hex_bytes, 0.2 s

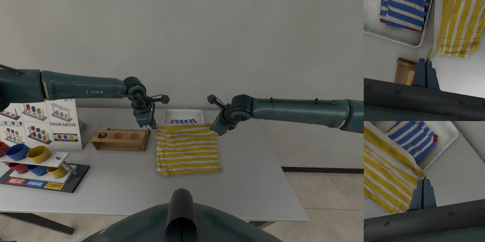R 139 420 418, -17 85 49, 54 -34 77, 2. L -121 423 422, 14 97 18, 1 18 -98, 2. Base. Head 0 43. Camera 583, 0 68 73, 100 0 0

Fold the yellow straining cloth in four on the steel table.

7FC80F863800800800FFF7F67D5858800800800FFF800800800800800
